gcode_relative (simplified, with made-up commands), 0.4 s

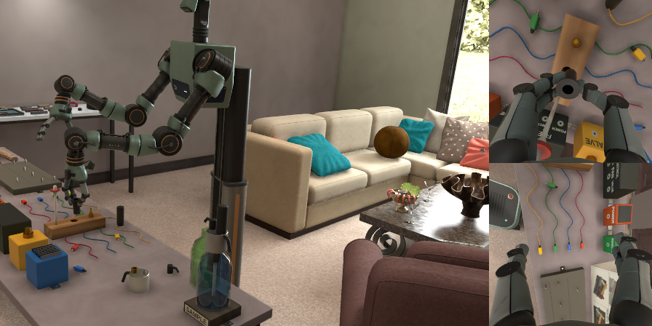R 595 -136 263, 16 37 -92, 91 30 28, 126, tips 0 -75 146, 12 74 147, -12 74 147. L 561 198 116, -2 -11 -99, -56 82 -8, 14, tips 0 15 145, 12 -15 146, -12 -16 147. Base. Camera 725 1862 720, -42 -87 -26, -90 42 7

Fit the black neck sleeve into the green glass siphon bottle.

T1 G91 G1 X-0.1 Y0.4 Z0.1
T2 G91 G1 X-29.6 Y54.8 Z34.9 A-15.3 B2.9 C0.3 S0.5
T2 M100 (middle) 0.0 1.3 -0.1
